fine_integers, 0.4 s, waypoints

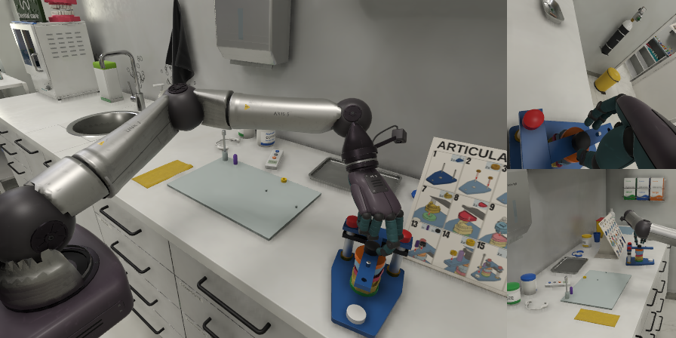R 496 -377 149, -1 0 -100, -55 -84 0, 36, tips 16 23 125, 24 72 126, 7 76 126, -10 40 66, -21 39 60. Base. Camera -4 -484 549, 68 56 -48, 63 -77 -1
49558,-37673,14918,30083,-8979,-103,3636,1559,2259,12470,2394,7232,12591,708,7558,12562,-961,4019,6613,-2112,3882,5966,0,0,0

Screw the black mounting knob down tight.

49522,-37440,14524,31308,-2726,-80,6789,1459,559,12470,2386,8781,12565,608,8958,12562,-963,4021,6627,-2071,3896,5966,-1,3,3
